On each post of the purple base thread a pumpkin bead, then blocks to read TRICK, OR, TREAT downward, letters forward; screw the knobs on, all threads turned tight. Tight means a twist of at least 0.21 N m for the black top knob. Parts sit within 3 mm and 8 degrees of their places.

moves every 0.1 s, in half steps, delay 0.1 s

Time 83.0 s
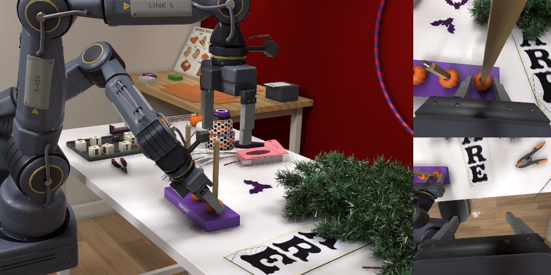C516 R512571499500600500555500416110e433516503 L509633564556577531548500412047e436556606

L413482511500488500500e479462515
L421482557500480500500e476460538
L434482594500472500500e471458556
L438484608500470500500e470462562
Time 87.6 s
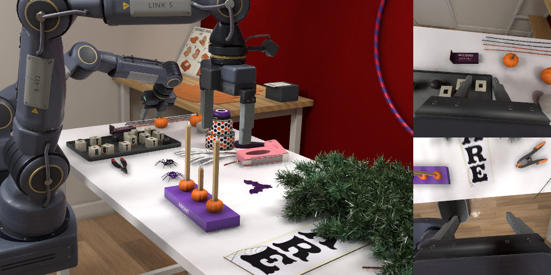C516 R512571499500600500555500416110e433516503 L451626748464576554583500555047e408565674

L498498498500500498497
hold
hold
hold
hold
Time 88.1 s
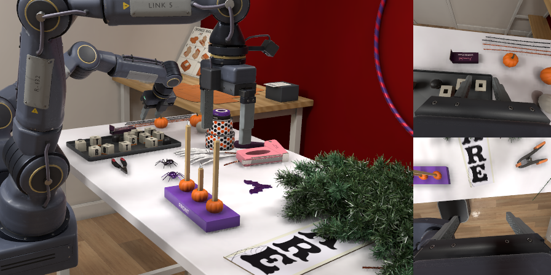C516 R512571499500600500555500416110e433516503 L451625748465577554583500555044e407565674

L498498500500500500497
hold
L498498500500500500497
L498506498
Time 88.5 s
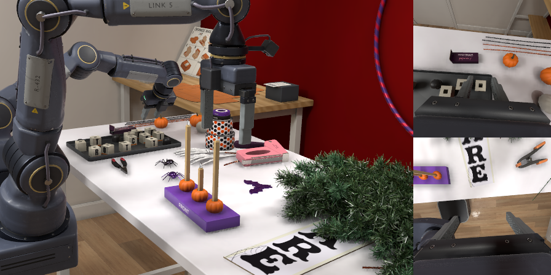C516 R512571499500600500555500416110e433516503 L451625748465577553583500555038e407565674

L498518498500498500500
L496534498
L496544498500498500500
L498544498e505528510
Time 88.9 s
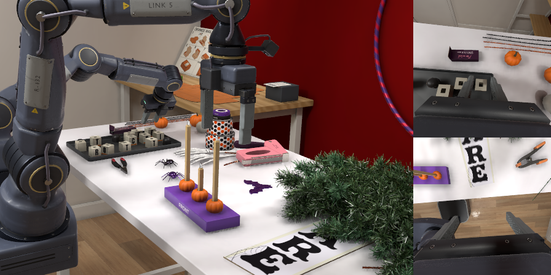C516 R512571499500600500555500416110e433516503 L451631748464577553583500556038e408567674

L500540498
L498530498
L498520498
L498512500
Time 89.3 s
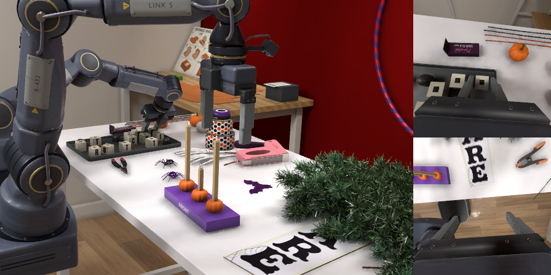C516 R512571500500600500555500416110e433516503 L451638747464577553583500556038e409571676

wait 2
L498498498
hold
L498498498500500500495
hold
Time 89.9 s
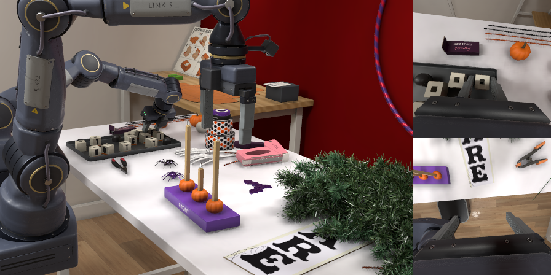C516 R512571499500600500555500416110e433516503 L451639747464577553583500556038e409572676

L498498500500500500495
hold
L498500498500500500495
L498500498
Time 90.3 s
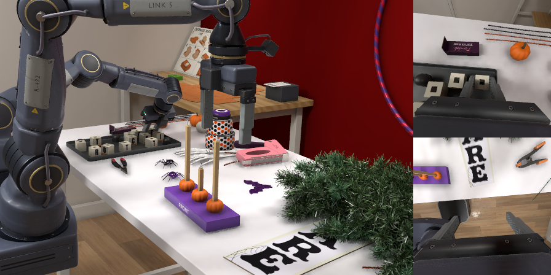C516 R512571499500600500555500416110e433516503 L451639748464577553583500556033e409572676

L498498500500500500495
L498498500500500500495
hold
L498498498500500500495
L498486498500500500504
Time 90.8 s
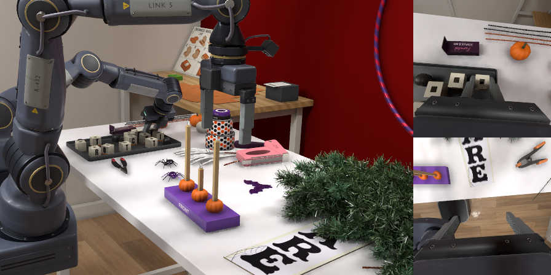C516 R512571499500600500555500416110e433516503 L451639748464577553583500556029e409572676

L498466498
L498442494
L499422486500502500500
L504422462500510498500
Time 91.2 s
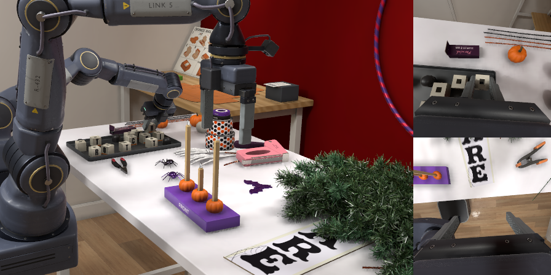C516 R512571500500600500555500416110e433516503 L451633747464577553583500556029e408568675

L508444427500520500500
L510464399500528500500e454414477
L513478387500530500500e456424475
L511482383500532500500e462434472
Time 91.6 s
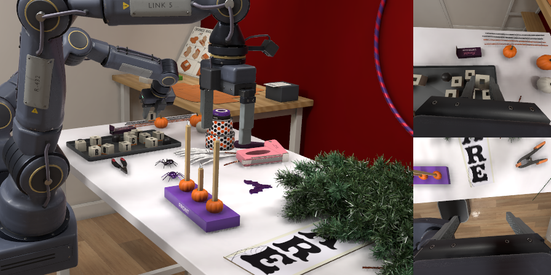C516 R512571499500600500555500416110e433516503 L453621734471576557589500545029e401552671

L513486383498532500500
L513484383498532500500
L513484383498532500500
L513484385500530500500
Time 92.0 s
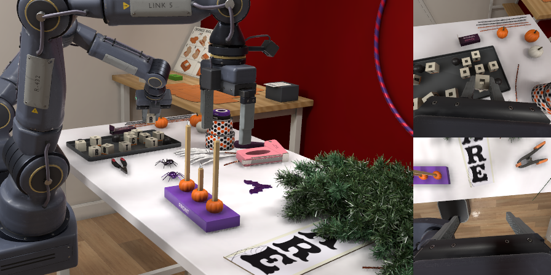C516 R512571499500600500555500416110e433516503 L456618710485576563597500524029e394539664

L513484385500530500500
L515484383500532500500e490474473
L513484383498532500500e493480476
L513484381498532500500
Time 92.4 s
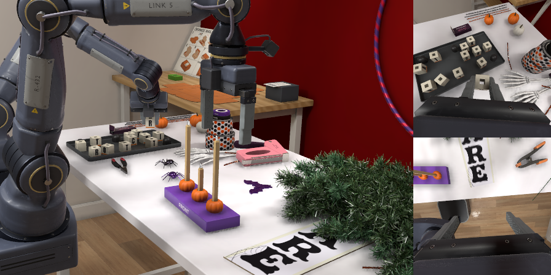C516 R512571499500600500555500416110e433516503 L459615687499576565600500502029e391532657

L513484383500532500500
L513484381500532500500
L513484379500532500500
L513484379498532500500
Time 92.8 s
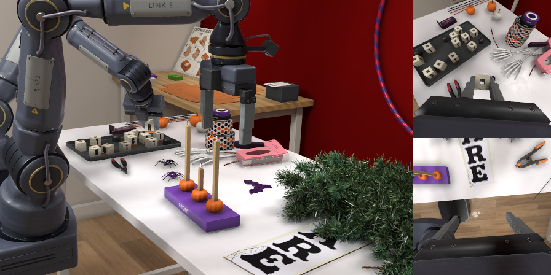C516 R512571499500600500555500416110e433516503 L462612662514576563598500479029e391528651

L513484383498532500500e519494475
L513484383500532500500e522498475
L513486385500532500500e526498470
L515486381500532500500e530500466
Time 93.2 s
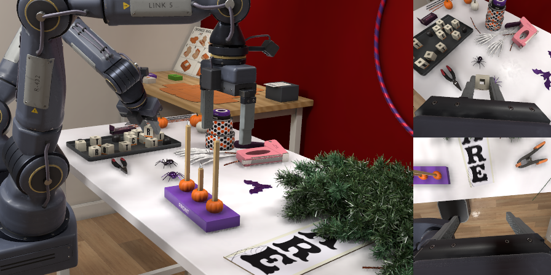C516 R512571499500600500555500416110e433516503 L465608635530576557589500454029e395526644

L519486383500532500500e536502464
L527488382500532500500e542508461
L537492386500532500500e548512459
L545494387500532500500e551518457
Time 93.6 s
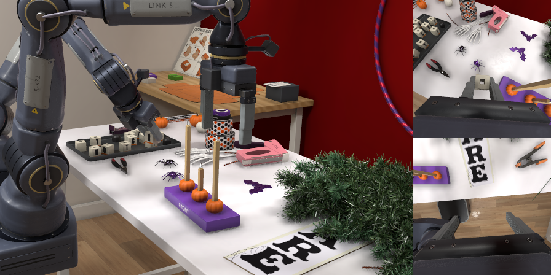C516 R512571499500600500555500416110e433516503 L469606613540576551578500438029e401526638

L551496389498534500500e553522455
L558498392498534500500e551526455
L564500398500532498500e551528453
L573498419500528498500e550532461
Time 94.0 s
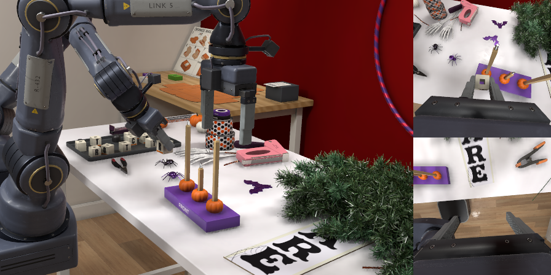C516 R512571499500600500555500416110e433516503 L482605588551577538559501420029e415532626

L586498457500522498500
L584498491498514498500
L567498514
L537496520500502498500
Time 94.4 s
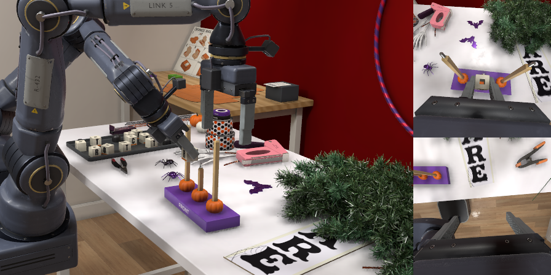C516 R512571499500600500555500416110e433516503 L499605579556577531548500412029e422538622

hold
L500498504
hold
hold
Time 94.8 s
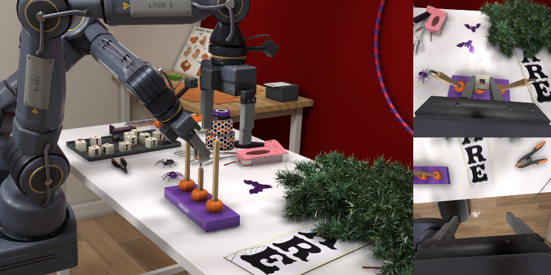C516 R512571499500600500555500416110e433516503 L502605581557576531548500412029e423539623

hold
hold
L496498502
hold
L496498502
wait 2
L496510500
L494520498
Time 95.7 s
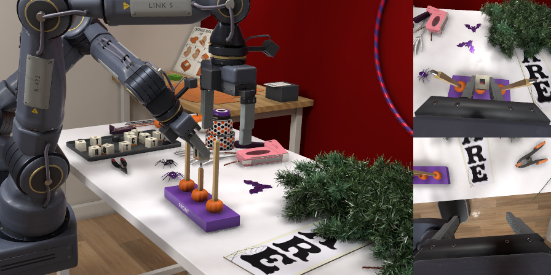C516 R512571499500600500555500416110e433516503 L502605582557576531548500412029e423539623

L496528500
L498530500
L498538500
L496546500e516522501
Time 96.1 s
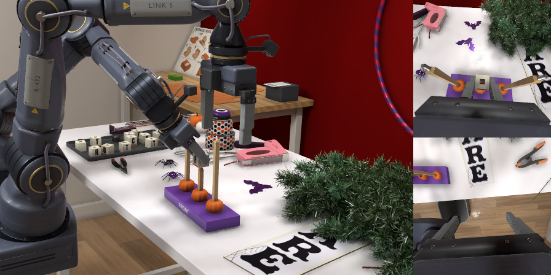C516 R512571499500600500555500416110e433516503 L502611582557576531548500412029e424540623

L496554500
L496558500
L496546500
L496528500
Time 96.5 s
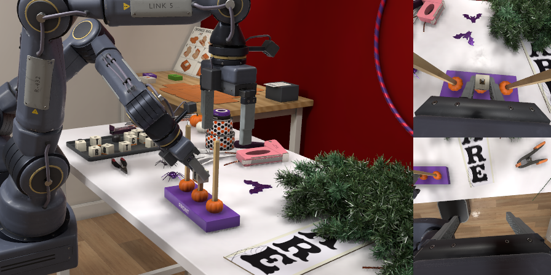C516 R512571499500600500555500416110e433516503 L502623582557576531548500412029e428545622

L496514500
hold
hold
hold
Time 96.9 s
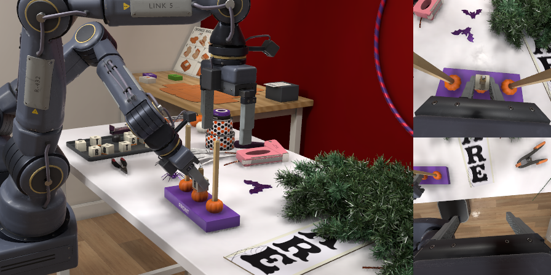C516 R512571499500600500555500416110e433516503 L502626582557576531548500412029e428546621

L496498500500500500510
L496498500500500500509
hold
hold
L490496497
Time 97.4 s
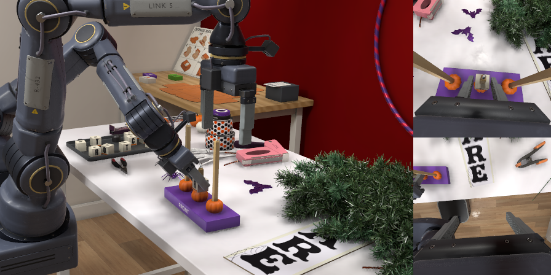C516 R512571499500600500555500416110e433516503 L501626581557576531548500412039e428546621

L473494488
L449490481
L425486481500498500500e480472499
L416486507500494500500e473468514
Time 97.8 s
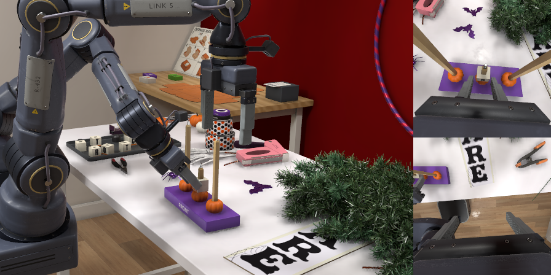C516 R512571499500600500555500416110e433516503 L495624579557576531548500412039e427544621

L425492553500490500500e464468538
L433496590500486500500e455468557
L438498604500486500500
L440498606500484500500
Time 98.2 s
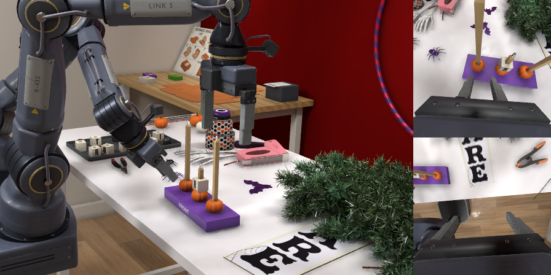C516 R512571499500600500555500416110e433516503 L480623590555576535554500416038e420537627

L442500604500484502500
L442500604500484502500
L442502606500484500500e437480556
L442500606500486500500
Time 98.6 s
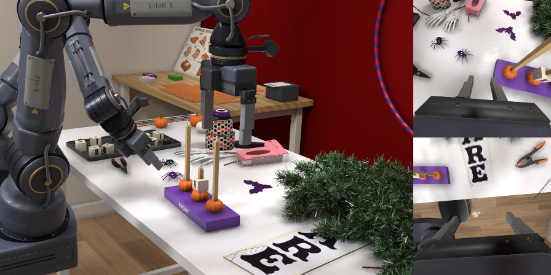C516 R512571499500600500555500416110e433516503 L467623614550576541564500423038e404530641

L444502602500486500500
L442500604500484500500
L442502604500484502500
L442502604500486502500
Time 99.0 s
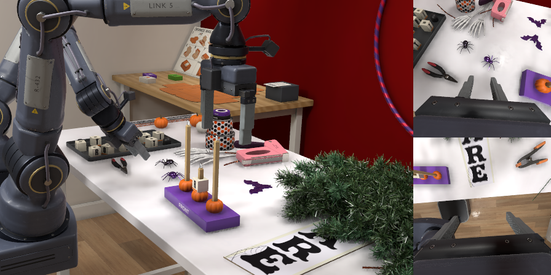C516 R512571499500600500555500416110e434516503 L456624635545577545571499430038e389526649

L442502604502486500500
L440502604502484500500
L442502602500484500500
L442502602500484500500
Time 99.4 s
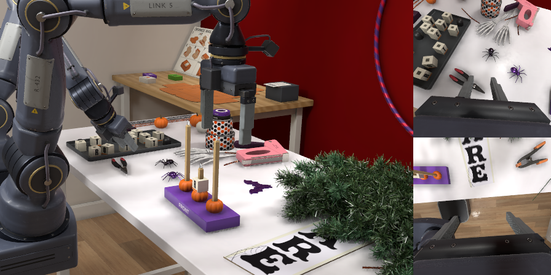C516 R512571499500600500555500416110e434516503 L446624653541576550577500436038e377523651

L442502602500486500500
L442502604500486500500
L442500604500486500500
L446500597500486500500
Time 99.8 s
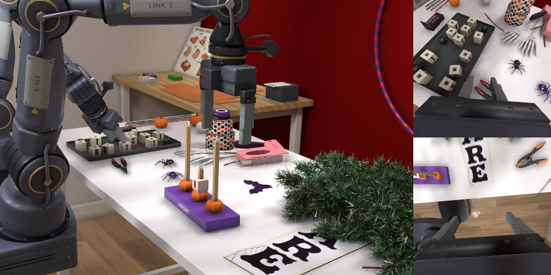C516 R512571499500600500555500416110e434516503 L434625674536577553583500444038e364521651

L451500587502486500500
L460500569502488500500
L473500548
L484500527500496500500
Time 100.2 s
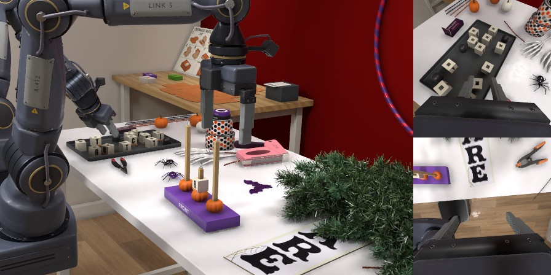C516 R512571500500600500555500416110e434516503 L425625691531576557588500452038e358521650

hold
L496498502
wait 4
L500500496
hold
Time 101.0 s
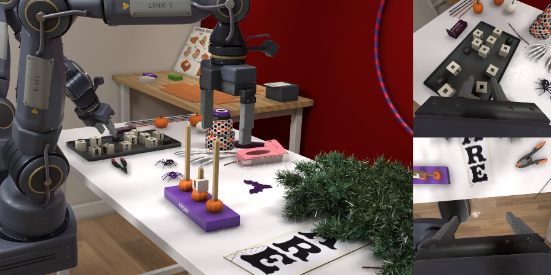C516 R512571499500600500555500416110e434516503 L424625693530577557588500453038e357521650

hold
hold
L498512500
L498526500
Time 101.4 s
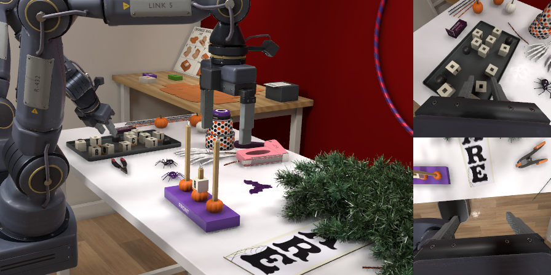C516 R512571499500600500555500416110e434516503 L425626693530577557588500453038e357521650

L500540500
L500544500
L498542500
L498536500
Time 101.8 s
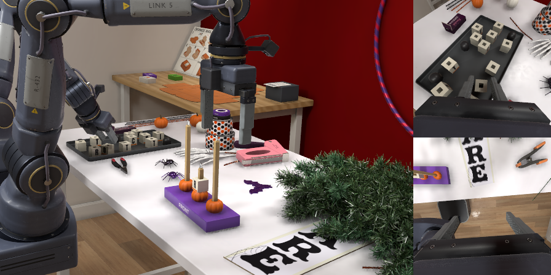C516 R512571500500600500555500416110e434516503 L425634693530577557588500453038e363525658

L498526498
L498518498
hold
hold
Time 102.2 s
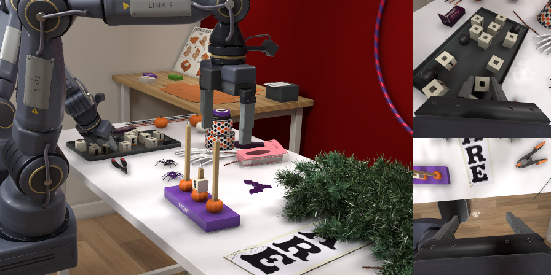C516 R512571499500600500555500416110e433516503 L425639693530577557588500453038e365528661

hold
L498500500500500500495
hold
L498500500500500500495
hold
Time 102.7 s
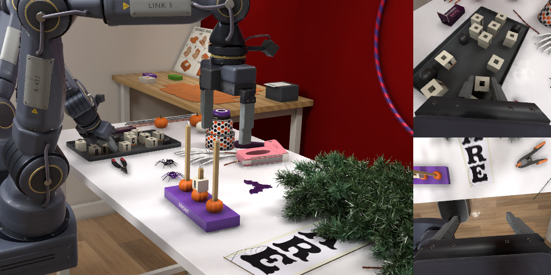C516 R512571499500600500555500416110e433516503 L425639693530577557588500453033e365528662

L498498500500500500495
hold
L498498500500500498495
L500498498500500498495
hold
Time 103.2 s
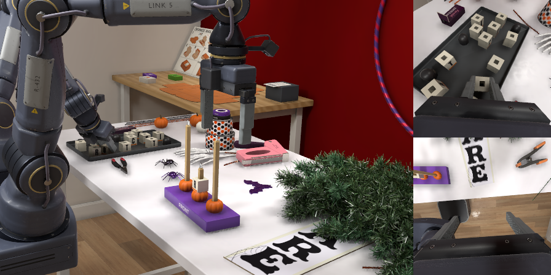C516 R512571499500600500555500416110e433516503 L425639693531577557588500453029e365528662

hold
hold
hold
L498490500
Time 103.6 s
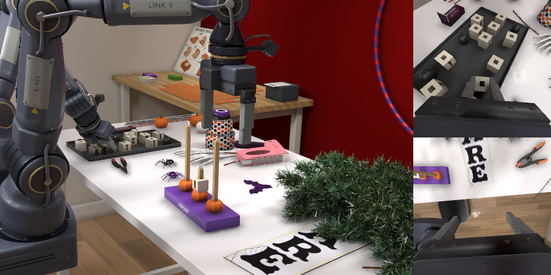C516 R512571499500600500555500416110e433516503 L425639693531576557588500453029e365528662

L498470500
L500444496
L502424492
L514424471500504500500
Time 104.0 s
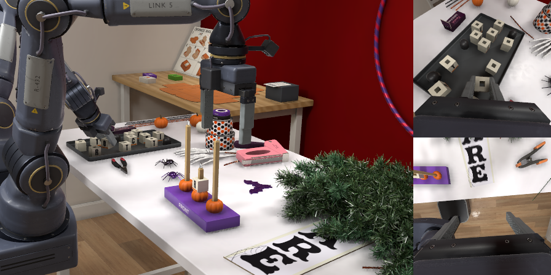C516 R512571499500600500555500416110e433516503 L425629692531576557588500453029e360522653

L532442440500508500500
L545464415500512502500
L552476403500514500500
L552484401500514500500
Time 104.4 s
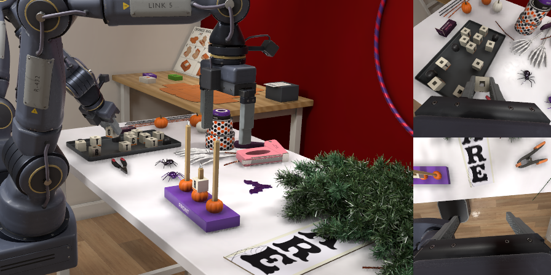C516 R512571499500600500555500416110e434516503 L432621679534577555585500447029e358519648

L552486401500514500500
L554484399500514500500
L554484399500516500500e551508509
L554484401500516500500
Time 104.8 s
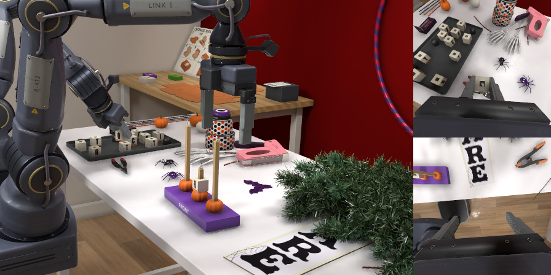C516 R512571499500600500555500416110e434516503 L444618659539576551579500439029e365520648

L552486401498514500500
L554484399498514498500
L554484397500514498500
L554484399500516500500
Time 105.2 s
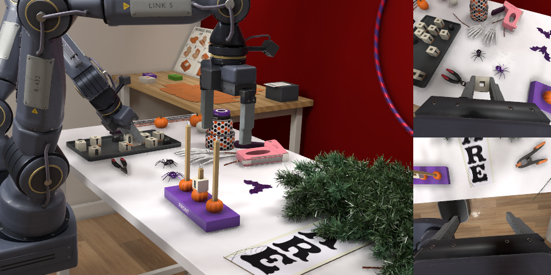C516 R512571499500600500555500416110e434516503 L455615638544577547573500431029e378521648

L552484401500514500500
L552484401500514500500
L552484399500516498500e570518470
L552484401500516498500e566520468
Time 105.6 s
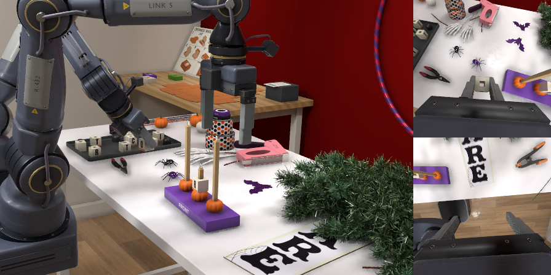C516 R512571499500600500555500416110e433516503 L466612617548577542565501424029e393524643

L554482399500516498500e566520460
L552482399500514500500e561520452
L552482399500514500500e559522448
L554484403500514500500e555524447
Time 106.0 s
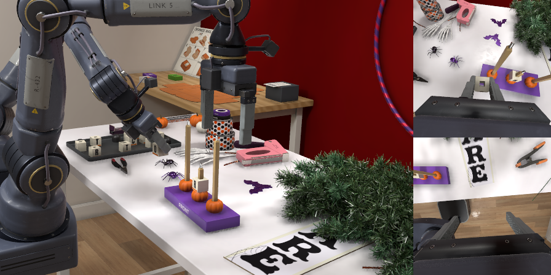C516 R512571499500600500555500416110e433516503 L478609597552577537557501418029e406528634

L562484406498516498500e555526445
L570486430498514498500e549530455
L580490465500510498500e542534471
L578492497
